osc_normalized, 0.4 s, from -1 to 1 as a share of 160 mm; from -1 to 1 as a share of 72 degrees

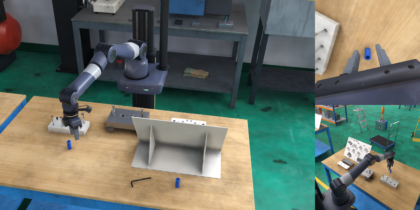R 713 -163 898, 0 0 -100, 70 72 0, 40. Base. Camera 1934 443 1969, -82 -13 -56, -17 98 2

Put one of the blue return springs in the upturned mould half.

[0.035, -0.060, 0.000, -0.027, -0.021, 0.000, 0.27, 0.000, 0.000, 0.000]
